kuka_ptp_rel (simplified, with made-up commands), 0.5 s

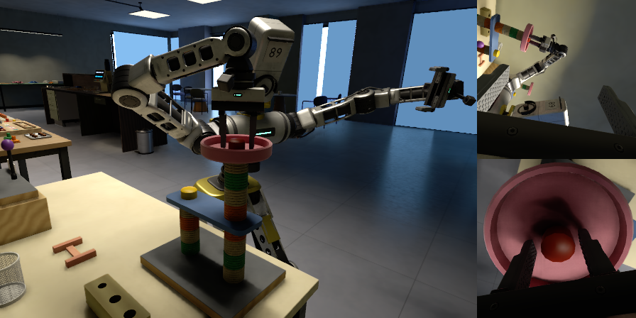R joints 155 55 -124 99 -53 107 80, 361 -299 384, 0 0 -100, -66 -75 0, 52. L joints -55 129 51 38 26 108 -161, 480 343 499, -1 -100 2, 14 2 99, 110. Torso joints 280. Base. Camera 873 -683 533, -77 58 -28, 60 80 2

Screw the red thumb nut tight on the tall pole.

R: PTP_REL {A1 -0.24, A2 -1.80, A3 1.40, A4 -11.53, A5 -1.81, A6 6.81, A7 -7.83}
L: PTP_REL {A1 0.07, A2 0.02, A3 -0.02, A4 0.12, A5 -0.04, A6 -0.11, A7 0.00}
